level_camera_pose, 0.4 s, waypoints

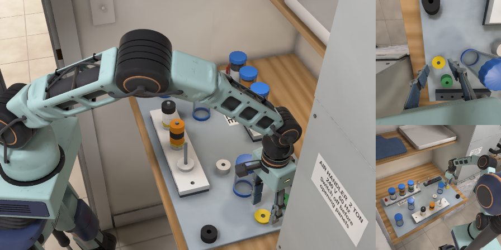R 204 931 694, 0 100 0, -51 0 86, 60. Base. Camera 989, 0 68 73, 100 -1 0
R551733423500600500449500586060 B500500500

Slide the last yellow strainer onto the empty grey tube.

R551738424500600500449500586060
